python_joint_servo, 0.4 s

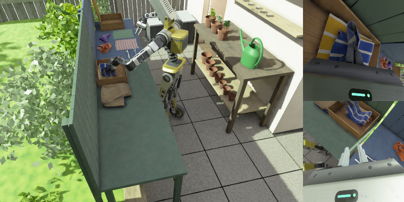R joints 95 58 -93 106 119 -51 -57, 469 -121 1106, 17 69 -70, 97 0 24, 25. L joints 46 60 -70 97 16 -45 121, 563 346 903, 76 11 -64, 57 -58 58, 3. Torso joints 483. Base. Camera -765 1752 2112, 38 -65 -66, -88 -48 -3
right.servo_j([1.659, 1.014, -1.630, 1.846, 2.071, -0.892, -1.002])
right.gripper.move(0.025)
left.servo_j([0.801, 1.045, -1.228, 1.686, 0.287, -0.789, 2.118])
left.gripper.move(0.003)
torso.move(0.483)
base.move(0.000, 0.000, 0.000)

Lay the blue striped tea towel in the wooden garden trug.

left.servo_j([0.770, 1.046, -1.221, 1.671, 0.251, -0.755, 2.148])
left.gripper.move(0.004)
